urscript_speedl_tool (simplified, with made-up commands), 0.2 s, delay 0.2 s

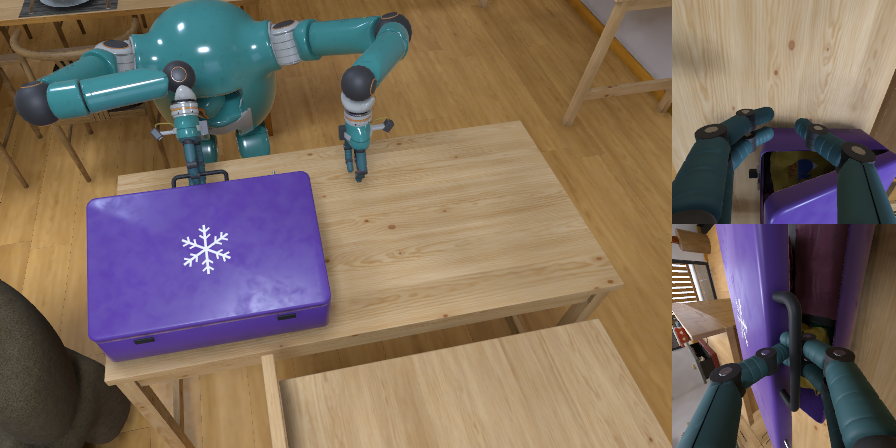R -312 885 813, 14 70 -70, -15 71 69, 0, tips 0 -2 142, 12 4 146, -12 5 146. L 58 895 858, 3 99 -10, 21 -10 -97, 21, tips 0 20 145, 12 -18 147, -12 -18 147. Base. Camera 1097, 1 79 61, 100 -1 0

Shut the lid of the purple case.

right: speedl(in_tool([-0.001, 0.058, 0.034, 0.09, -0.01, 0.02]), a=5)
right: rq_move(255)
right: set_thumb([0.000, 0.041, -0.024])
right: set_index([0.000, -0.033, -0.017])
right: set_middle([0.000, -0.033, -0.017])
left: speedl(in_tool([0.000, 0.000, 0.000, 0.00, 0.00, 0.00]), a=5)
left: rq_move(212)
left: set_thumb([0.000, 0.000, 0.000])
left: set_index([0.000, 0.000, 0.000])
left: set_middle([0.000, 0.000, 0.000])
set_base([0.000, 0.000, 0.00])
